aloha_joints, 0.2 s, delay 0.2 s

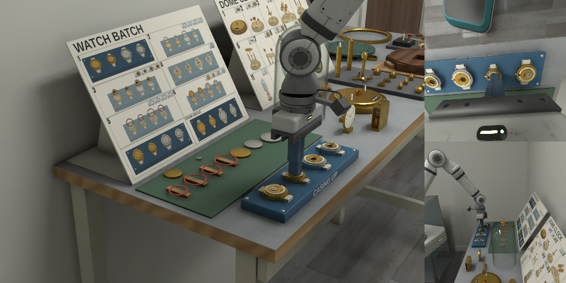R joints -45 31 116 0 34 28, 390 335 49, -1 -1 -100, -29 96 0, 0. Torso joints 530. Camera -326 1073 565, 73 -55 -41, -61 -80 -1
[-0.792, 0.546, 2.021, 0.005, 0.586, 0.491, 0.00, 0.530]

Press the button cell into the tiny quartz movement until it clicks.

[-0.770, 0.555, 1.947, 0.004, 0.652, 0.470, 0.17, 0.530]
